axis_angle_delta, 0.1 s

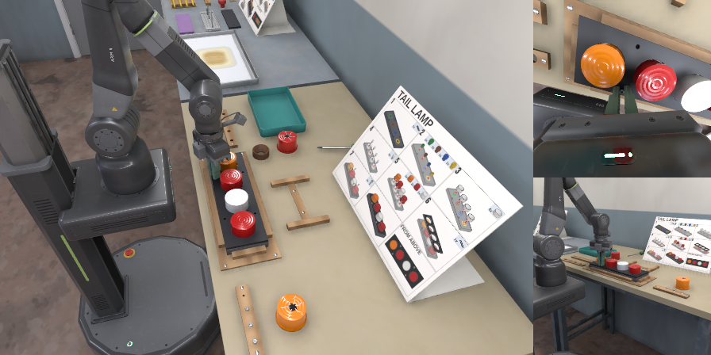R 295 -111 49, 0 0 -100, 37 -93 0, 8. Base. Camera 236 -892 760, 18 70 -69, 97 -25 0

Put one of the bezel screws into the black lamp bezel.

position: 0.0 0.0 0.0; rotation: 0.00 -0.01 -1.00 20.2; gripper: 0.0
base: 0.0 0.0 0.0
